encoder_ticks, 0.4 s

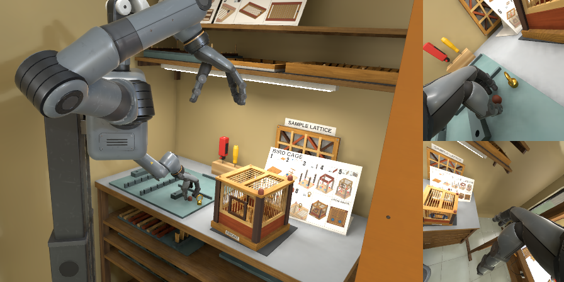R joints 98 139 -52 139 -58 82 -149, 301 -241 1441, 0 0 -100, 100 0 0, 96, tips 17 -13 122, 29 106 123, 6 107 125, -18 107 121. L joints -31 48 -27 109 -21 -44 85, 349 364 866, 3 1 -100, -89 -45 -3, 33, tips 17 -22 124, 26 -72 125, 6 -72 124, -13 -40 66. Torso joints 857. Camera 94 -1092 1588, 22 93 -29, 98 -21 6
3167,3625,1461,3624,1386,2977,352,96,17,-13,122,29,106,123,6,107,125,-18,107,121,1696,2590,1743,3285,1809,1550,3018,33,17,-22,124,26,-72,125,6,-72,124,-13,-40,66,857

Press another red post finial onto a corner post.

3166,3625,1461,3624,1386,2977,352,96,17,-13,122,29,106,124,6,107,125,-18,107,121,1698,2585,1742,3276,1804,1555,3020,23,17,-28,124,25,-66,125,6,-67,124,-13,-40,67,857
